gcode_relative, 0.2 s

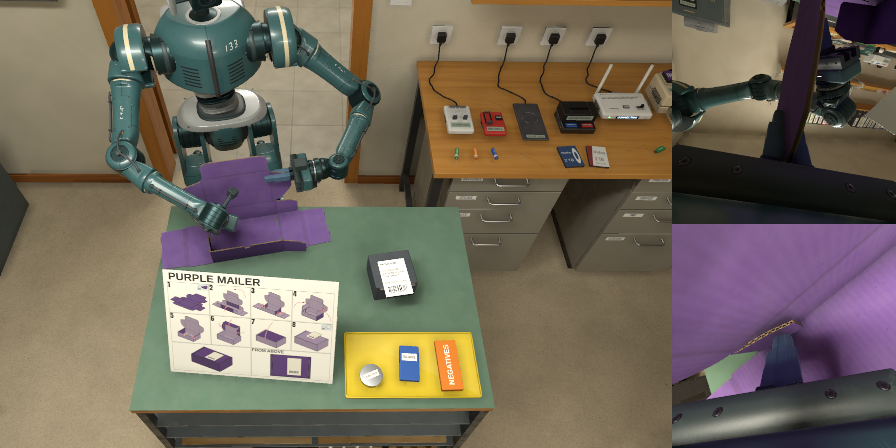R 428 -58 927, -56 5 -83, 42 87 -24, 0. L 407 98 1060, -2 -100 0, 100 -2 2, 2. Base. Camera 1459 14 2269, -57 16 -81, 24 97 2

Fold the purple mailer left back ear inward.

T1 G91 G1 X15.8 Y-11.8 Z0.8 A1.1 B-0.1 C-0.3 S0.0
T2 G91 G1 X0.0 Y0.0 Z0.0 A0.0 B0.0 C0.0 S0.0
